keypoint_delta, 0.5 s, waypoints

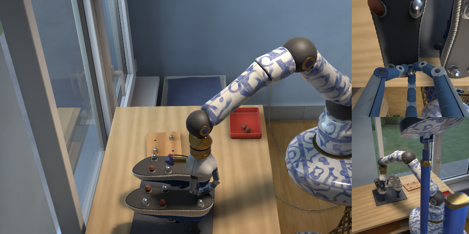R 15 1107 1097, -1 100 -1, 57 1 82, 12, tips 0 -13 145, 15 4 145, -9 9 145. Base. Camera 1278, -3 60 80, 100 6 0

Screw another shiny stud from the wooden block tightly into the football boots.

R500498500500500497500499508t500497500i502501500m498502500 B500500500
